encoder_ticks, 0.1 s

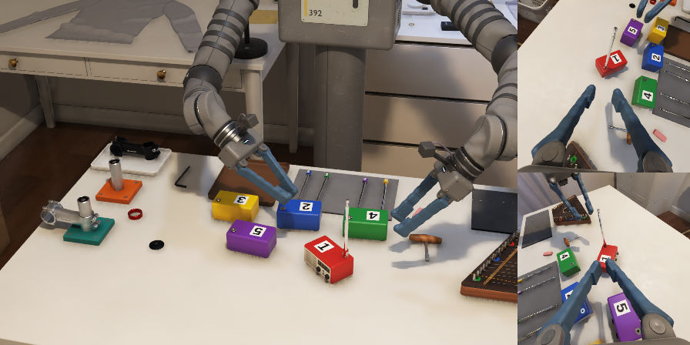R joints 48 11 -31 71 -132 84 -72, 684 23 155, 23 79 -57, 96 -28 0, 9. L joints 73 39 -72 51 -92 86 -97, 702 267 140, 16 -62 -77, -97 -25 0, 34. Camera 1902 357 1002, -81 -26 -53, -29 96 -4
2595,2178,1698,2855,544,2998,1227,9,2876,2496,1231,2631,1003,3027,940,34

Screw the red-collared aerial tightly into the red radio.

done
